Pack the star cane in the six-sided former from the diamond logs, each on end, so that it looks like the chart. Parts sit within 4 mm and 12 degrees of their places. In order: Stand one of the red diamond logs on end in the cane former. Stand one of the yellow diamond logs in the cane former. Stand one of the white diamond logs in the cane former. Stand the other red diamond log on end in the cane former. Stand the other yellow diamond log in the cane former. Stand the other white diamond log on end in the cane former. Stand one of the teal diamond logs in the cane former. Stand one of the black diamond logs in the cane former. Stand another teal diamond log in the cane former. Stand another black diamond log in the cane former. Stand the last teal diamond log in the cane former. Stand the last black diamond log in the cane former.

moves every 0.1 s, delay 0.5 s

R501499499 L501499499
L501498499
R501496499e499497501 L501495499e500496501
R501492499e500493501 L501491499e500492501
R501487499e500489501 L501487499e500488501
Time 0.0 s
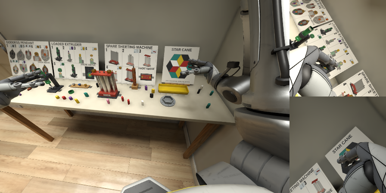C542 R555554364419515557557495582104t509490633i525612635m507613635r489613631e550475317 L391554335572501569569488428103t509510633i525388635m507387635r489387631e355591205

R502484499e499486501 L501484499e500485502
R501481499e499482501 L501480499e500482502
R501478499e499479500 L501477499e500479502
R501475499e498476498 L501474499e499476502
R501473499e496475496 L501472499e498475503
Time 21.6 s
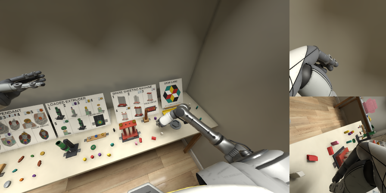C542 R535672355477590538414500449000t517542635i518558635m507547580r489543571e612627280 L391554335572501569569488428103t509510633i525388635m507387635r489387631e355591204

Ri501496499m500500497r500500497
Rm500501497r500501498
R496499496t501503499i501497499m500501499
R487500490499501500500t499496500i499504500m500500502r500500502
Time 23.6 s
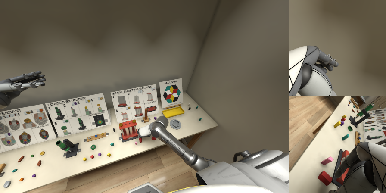C542 R498685334496597523402500483016t515528634i517573636m507547580r489544571e584645267 L392554335572501569569488428103t509510633i525388635m507387635r489387631e355591205

hold
hold
hold
R502500499
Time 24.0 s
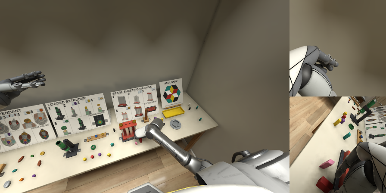C542 R493690335497597522401500484016t515528634i517573636m507547580r489544571e578646268 L392554335572501569569488428103t509510633i525388635m507387635r489387631e355591205

hold
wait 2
R501504502
R501509504
R501511503
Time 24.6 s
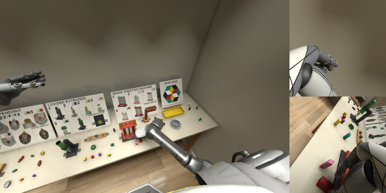C542 R493690335497597522401500484016t515528634i517573636m507547580r489544571e578646268 L392554335572501569569488428103t509510633i525388635m507387635r489387631e355591205

R501510501
R502508499
R501506499
R501503499
hold
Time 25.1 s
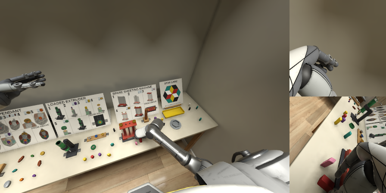C542 R493692336497597522401500484016t515528634i517573636m507547580r489544571e578646268 L392554335572501569569488428103t509510633i525388635m507387635r489387631e355591205

hold
hold
Rt501503500i500496500
Rt501505500i500495500
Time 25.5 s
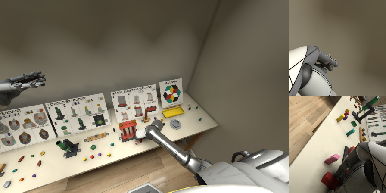C542 R493696336496597522401500484016t515528634i517573636m507547580r489544571e577647268 L392554335572501569569488428103t509510633i525388635m507387635r489387631e355591205

Ri500494500
Rt500504500i500494500
Rt500503500i500494500
Rt501503500i501493499
Rt501504500i501493499
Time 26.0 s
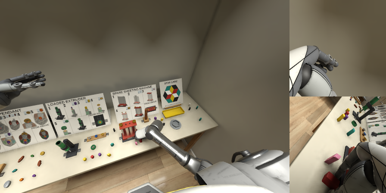C542 R493696336496597522401500484013t515530634i517571636m507547580r489544571e577647268 L392554335572501569569488428103t509510633i525388635m507387635r489387631e355591205

Rt500502500i500496499
Rt501506498i501494498m500500498r500500499
Rt501509497i502491497m500500496r500500497
R501497499t501509497r500500497
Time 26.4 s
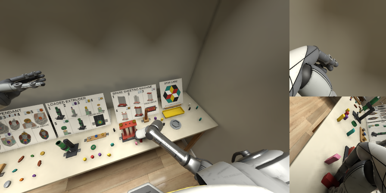C542 R493696336496597522401500484005t516534634i517565636m507547580r489544571e578647268 L392554335572501569569488428103t509510633i525388635m507387635r489387631e355591205

R501491499t501509497i501491497m500500497r500500497e498500501
R506486502500501501500t501509498m500500497r500500497e501500501
R515483507500504501500t501509498m500500497r500500497e506499501
R522486511499509500500t501509498m500500497r500501497e507499497
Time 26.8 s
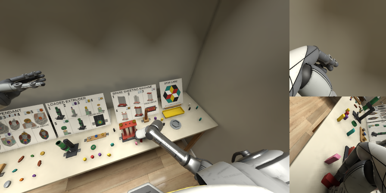C542 R493696336497597522401500484003t516535634i517562636m507547579r489544570e577647268 L392554335572501569569488428103t509510633i525388635m507387635r489387631e355591205

R522491513500514500500i501492498m500500497r500501497
R520495514500517500500
R518497514500517500500t501510497m500500497r500501497
R516499513500517500500
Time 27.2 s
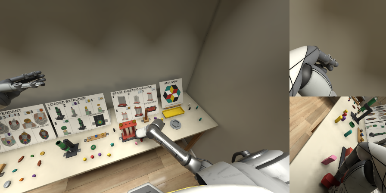C542 R495692337496597522401500485003t516535634i517561635m507547574r489544566e578646267 L392554335572501569569488428103t509510633i525388635m507387635r489387631e355591205

R515501512500518499500
R514503512501518499500t501510497m500501498r500501499
R513505512501518500500
R511508510501515500500e493502494
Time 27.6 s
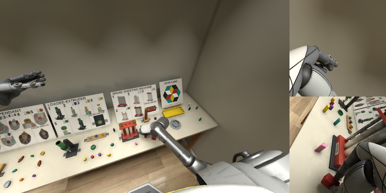C542 R503688343501598522400499506003t516535634i517561636m507547571r489545563e579647264 L392554335572501569569488428103t509510633i525388635m507387635r489387631e355591205

R508513506501511499500e499500498
R505514504501507499500e498500498
R502512501
R501507499500501500500
